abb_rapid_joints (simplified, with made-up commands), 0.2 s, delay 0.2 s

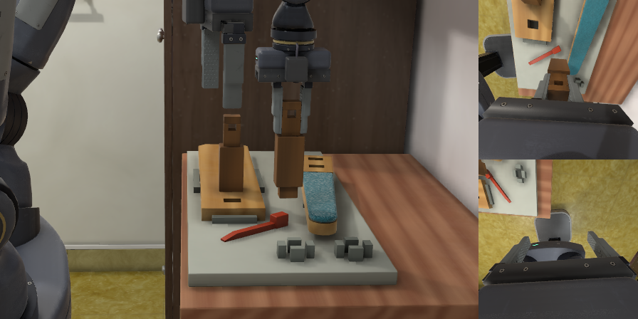R joints -26 11 10 93 -18 89 39, 365 -94 313, 0 0 -100, 0 -100 0, 110. L joints -24 35 -14 75 -12 74 97, 532 141 203, 1 0 -100, 99 -14 1, 29. Torso joints 512. Camera 170 -962 483, 24 93 -28, 97 -24 2
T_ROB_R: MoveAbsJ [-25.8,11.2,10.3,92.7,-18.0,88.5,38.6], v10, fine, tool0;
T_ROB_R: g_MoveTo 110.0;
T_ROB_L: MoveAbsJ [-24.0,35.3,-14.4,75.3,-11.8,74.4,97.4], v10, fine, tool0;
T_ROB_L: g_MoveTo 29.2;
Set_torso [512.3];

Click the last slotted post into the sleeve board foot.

T_ROB_L: MoveAbsJ [-18.7,23.2,-17.0,89.9,-14.5,69.4,88.6], v300, fine, tool0;
T_ROB_L: g_MoveTo 0.2;
